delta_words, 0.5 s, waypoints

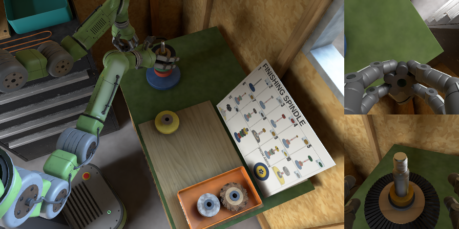R -20 906 727, 63 50 60, 69 0 -73, 126, tips 18 -71 147, 18 71 147, -18 70 147, -18 -70 147. L -187 999 823, 0 100 0, -95 0 32, 10, tips 19 13 145, 18 -13 146, -18 -22 147, -18 23 146. Base. Camera 1073, 2 90 44, 100 -2 0

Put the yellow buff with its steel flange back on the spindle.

R left 41 up 39 near 51 tipaway 0 open 1t500500500i500500500m500501500r500500500 L right 0 close 10t500488494i501513494m501530486r501474490 B500500500
